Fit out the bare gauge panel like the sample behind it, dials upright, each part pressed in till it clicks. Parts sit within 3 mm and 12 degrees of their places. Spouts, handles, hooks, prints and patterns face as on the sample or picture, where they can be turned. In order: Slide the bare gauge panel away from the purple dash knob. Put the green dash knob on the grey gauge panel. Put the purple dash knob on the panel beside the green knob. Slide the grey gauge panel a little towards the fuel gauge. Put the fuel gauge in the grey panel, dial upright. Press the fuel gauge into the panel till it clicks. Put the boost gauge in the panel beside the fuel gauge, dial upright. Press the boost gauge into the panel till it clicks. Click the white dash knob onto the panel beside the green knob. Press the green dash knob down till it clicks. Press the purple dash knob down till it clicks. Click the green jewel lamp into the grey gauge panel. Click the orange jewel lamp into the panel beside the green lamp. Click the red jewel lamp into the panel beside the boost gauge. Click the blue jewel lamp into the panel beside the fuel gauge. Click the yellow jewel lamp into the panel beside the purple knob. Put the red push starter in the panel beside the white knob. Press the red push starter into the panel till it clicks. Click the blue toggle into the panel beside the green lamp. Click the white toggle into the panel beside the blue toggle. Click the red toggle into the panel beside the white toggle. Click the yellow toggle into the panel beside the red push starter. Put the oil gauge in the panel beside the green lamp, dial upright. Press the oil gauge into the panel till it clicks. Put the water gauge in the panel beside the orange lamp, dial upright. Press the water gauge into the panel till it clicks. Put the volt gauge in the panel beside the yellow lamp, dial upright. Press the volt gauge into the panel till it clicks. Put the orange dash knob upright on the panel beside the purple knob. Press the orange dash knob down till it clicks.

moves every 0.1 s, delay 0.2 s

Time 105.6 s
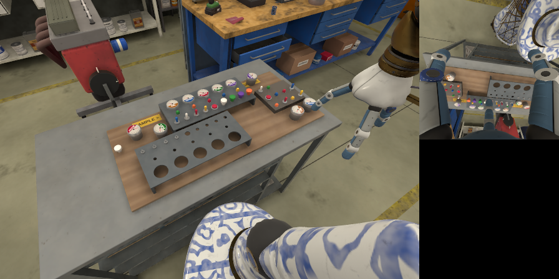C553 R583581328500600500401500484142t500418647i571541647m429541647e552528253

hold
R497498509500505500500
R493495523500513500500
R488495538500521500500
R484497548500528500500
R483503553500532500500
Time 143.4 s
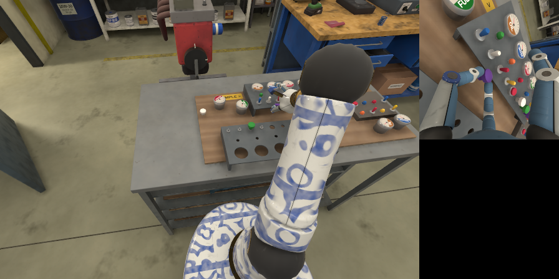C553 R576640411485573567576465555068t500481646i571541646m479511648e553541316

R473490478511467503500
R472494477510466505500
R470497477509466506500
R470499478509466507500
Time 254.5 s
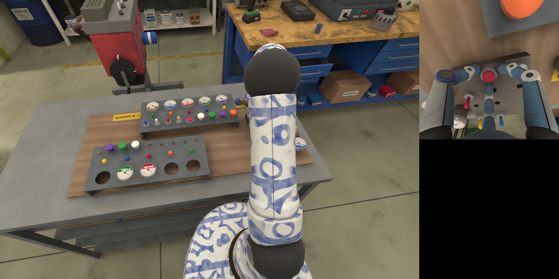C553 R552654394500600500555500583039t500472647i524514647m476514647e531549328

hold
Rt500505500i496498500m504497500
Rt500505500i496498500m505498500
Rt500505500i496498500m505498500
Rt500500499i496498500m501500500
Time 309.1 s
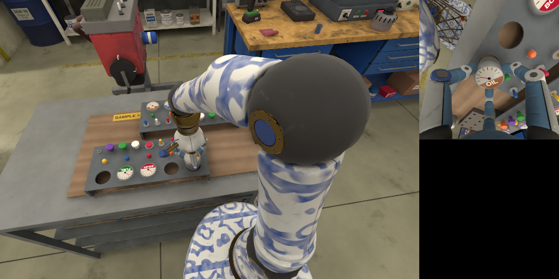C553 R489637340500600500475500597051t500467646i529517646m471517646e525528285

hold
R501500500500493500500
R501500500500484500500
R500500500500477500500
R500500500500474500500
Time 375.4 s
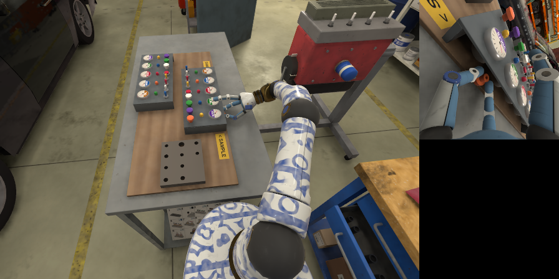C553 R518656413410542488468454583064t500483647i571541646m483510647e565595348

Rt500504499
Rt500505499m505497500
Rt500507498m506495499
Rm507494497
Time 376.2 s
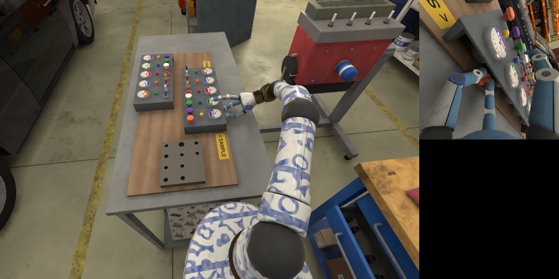C553 R518656413410542488468454583059t500487647i571541646m486510649e565595348

R516493500
R521492494
R521493487
R515494477
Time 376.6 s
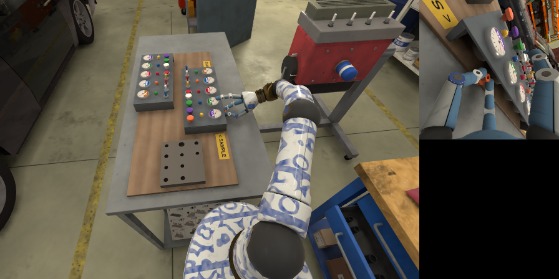C553 R522654413410542488468454583059t500487647i571541646m486509649e568594346

R508496469
R504497465
R503498465
R502498465
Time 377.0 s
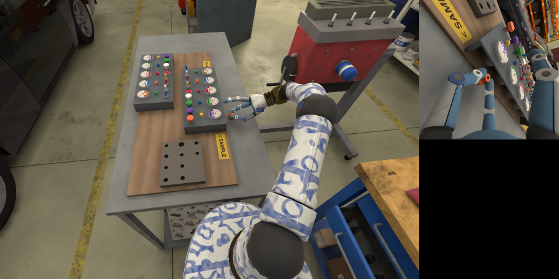C553 R528652401410542489469454583059t500487647i571541646m486509649e574581340

R501497465e502473484
R496497465
R490498467
R486499469
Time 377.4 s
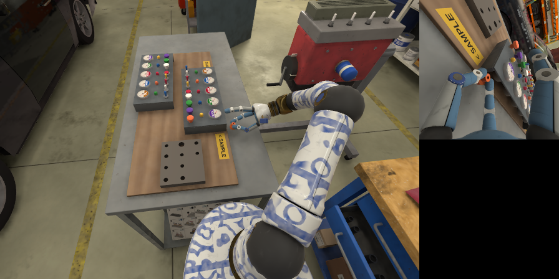C553 R529651388410542489469454583059t500487647i571541646m486509649e576570333

R482499471
R480499473
R481499476
R484499481
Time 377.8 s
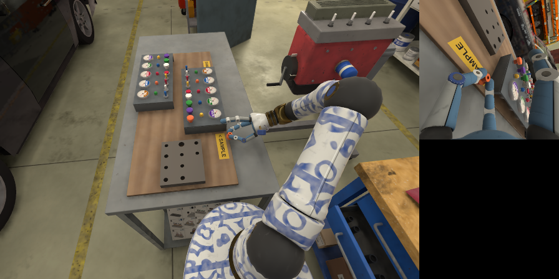C553 R521651373410542489469454583059t500487647i571541646m486509649e575561328

R489499487
R494499493
R498499497
hold
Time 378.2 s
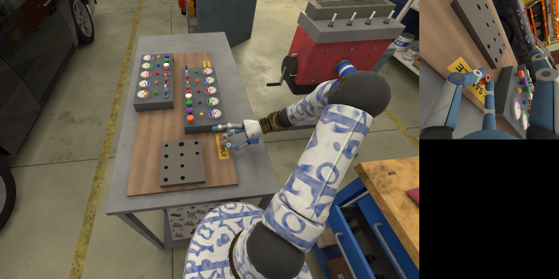C553 R516650367410542489468454583059t500487647i571541646m486509649e574558326

hold
Rt500499500i500500499
Ri493496502
Rt500499500i490494504
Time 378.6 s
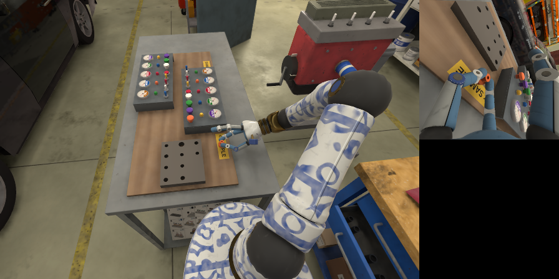C553 R516650366410542488468454583059t500486647i571541646m486509649e573558326

Rt500503499i490494504
Rt500507497i490494503
Rt500511495i490494502
Rt500513494i490494502
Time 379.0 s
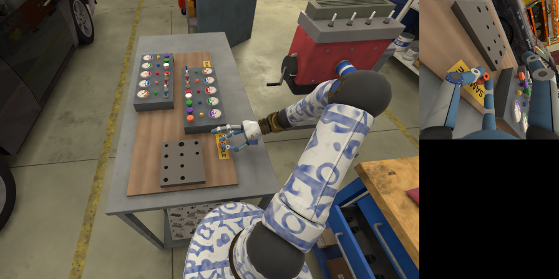C553 R516650366410542488468454583052t500483648i560535650m487507648e573558326

Rt500513494i490494501
Rt500512495i490494501
hold
hold
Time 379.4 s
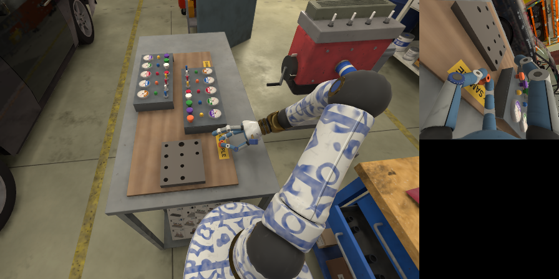C553 R516650366410542488468454583040t500490645i547527652m484510649e573558326

hold
R499499500500501495500
R498499500501501491500
R497499499501500488500
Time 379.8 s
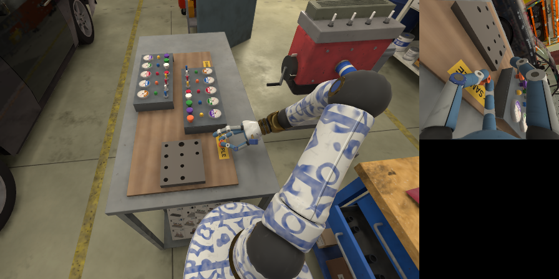C553 R516650366412546489467456583038t500491645i545526652m483511650e572557325

R497499500501499487500
R497498500501500486500
R496498499501500485500
R496498499502500485500
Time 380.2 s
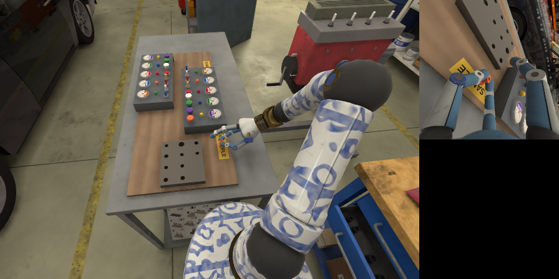C553 R515650366421560490459460582038t500491645i545526652m483510650e565549321

R496499499502500484500
R496499499501500483500
R495499499501500482500
R495501499502500482500
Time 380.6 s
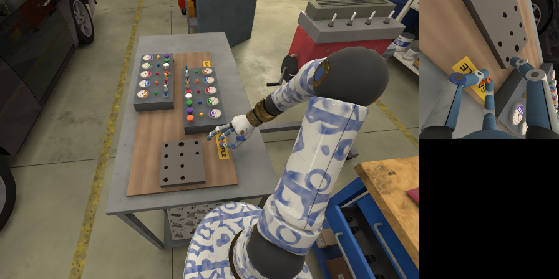C553 R514650366440580492450470581038t500491645i545526652m483510650e555541316

R495502499502500482500
R495503500502500481500
R495504499502500481500
R495504499502500482500
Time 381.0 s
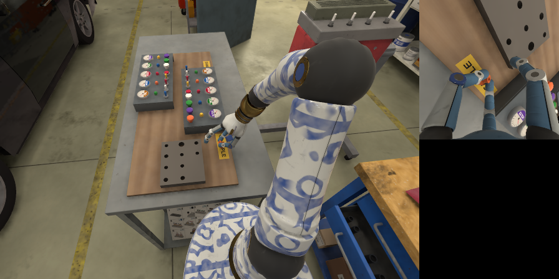C553 R513651366460592495444480581038t500491645i545526652m483510650e543537311

R496504500502500482500
R496504500502500481500
R496504499502500482500
R496505499502500483500
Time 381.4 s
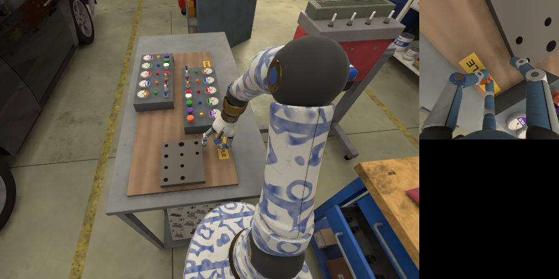C553 R512653366486599498440493580038t500491645i545526652m483510650e533535309

R496505499501500483500
R496505499501500483500
R496504500502500484500
R496505500502500486500t500494502i490494499
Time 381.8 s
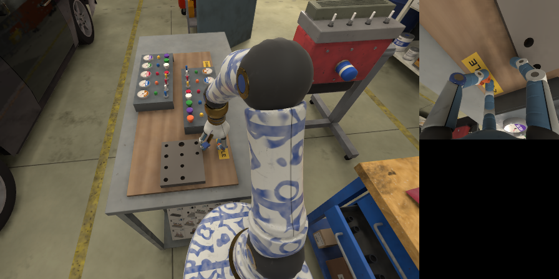C553 R511655366511599501440506580037t500491645i544525652m483510650e523537309

R496506499502500487500t500490503i490495499
R496508499501500489500t500488504m508492496
R497508499501500491500i504502501m502497499
R499508499t500503500i506501501m495504502
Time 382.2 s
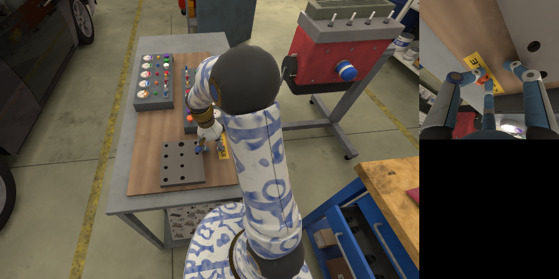C553 R509656366528596504442513580029t500480649i529517651m488505647e514539310

Rt500512496i511502501m492505503
R501507500499500498500t500514495i507505502m506493496
R501506499t500507497
R501505499t500505498i505505502
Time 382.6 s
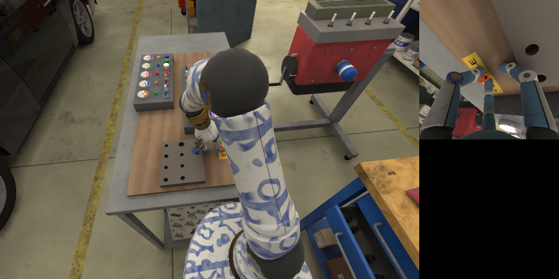C553 R509657366531595505442515580023t500486647i524513649m484508649e512540310

R501503500499500500500m508492496
R501500501499500503500t500507497i507504502
R501499501499500506500t500508496m507492496
R500500500498500510500
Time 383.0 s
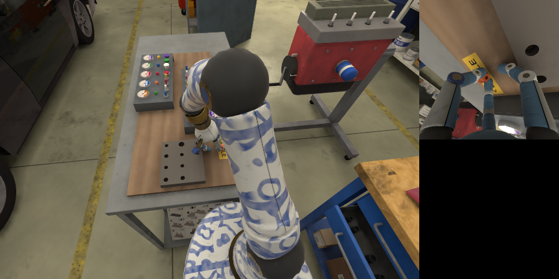C553 R509657366529596504442514580023t500486647i525513650m485507649e513540310

R500500499498500511500t500508496i503502501m508491495
R500500499499500511500
R499501499499500511500t500499501
R499502499498500510500i502502501
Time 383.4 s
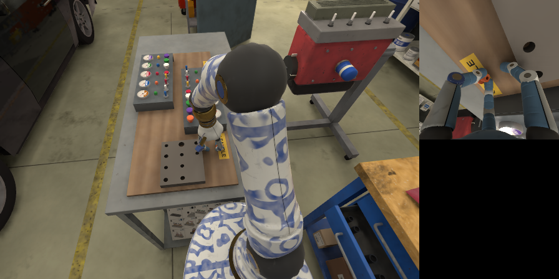C553 R509657366515599502440507580026t500487646i528516651m485508649e520538310

R500501499499500506500i503502501
Rt500503499i504502501
Rt500508497
Rt500511495i502502500
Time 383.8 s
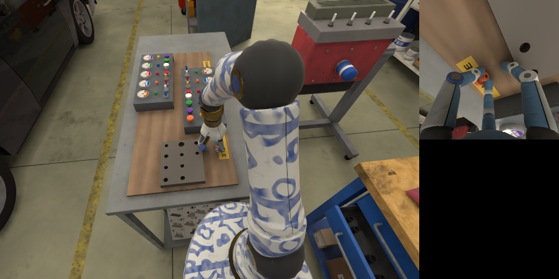C553 R508657366506600501440503580028t500482648i529517652m487506648e524537310

Rt500494499i499500499m496502500
Rt500495499i499500499
Rt500495499m495501500
Rt500495498m496502499
